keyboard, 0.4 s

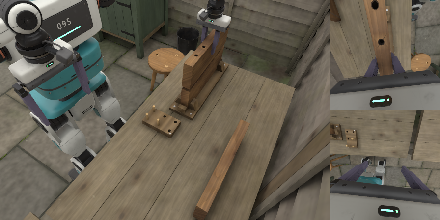R -268 473 395, 0 100 0, -60 0 -80, 128. L 199 632 858, 0 100 0, -85 0 53, 40. Base. Camera 1596, 0 78 62, 100 0 0

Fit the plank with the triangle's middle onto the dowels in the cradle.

L> f16 w1 x40
